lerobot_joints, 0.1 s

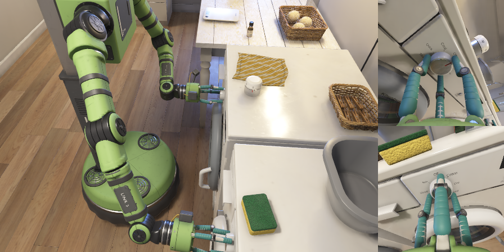R joints 37 58 -108 29 88 62 16, 505 -635 778, 100 -6 -6, -4 -96 28, 50. L joints 27 13 -89 86 -64 -81 10, 487 -5 776, 100 0 0, 0 -9 100, 50. Torso joints 683. Camera 430 -938 1528, -6 70 -72, 100 8 0
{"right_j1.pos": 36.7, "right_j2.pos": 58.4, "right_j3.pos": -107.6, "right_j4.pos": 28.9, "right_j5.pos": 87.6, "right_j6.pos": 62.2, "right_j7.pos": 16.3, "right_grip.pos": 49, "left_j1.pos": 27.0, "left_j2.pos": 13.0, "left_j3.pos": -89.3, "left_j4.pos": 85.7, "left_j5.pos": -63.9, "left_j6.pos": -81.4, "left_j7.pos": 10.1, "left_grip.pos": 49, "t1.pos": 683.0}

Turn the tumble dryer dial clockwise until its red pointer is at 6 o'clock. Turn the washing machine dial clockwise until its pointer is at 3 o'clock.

{"right_j1.pos": 36.4, "right_j2.pos": 57.3, "right_j3.pos": -107.4, "right_j4.pos": 27.1, "right_j5.pos": 87.5, "right_j6.pos": 62.2, "right_j7.pos": 28.8, "right_grip.pos": 34, "left_j1.pos": 30.0, "left_j2.pos": 12.5, "left_j3.pos": -93.0, "left_j4.pos": 84.8, "left_j5.pos": -61.5, "left_j6.pos": -83.7, "left_j7.pos": -11.7, "left_grip.pos": 34, "t1.pos": 683.0}
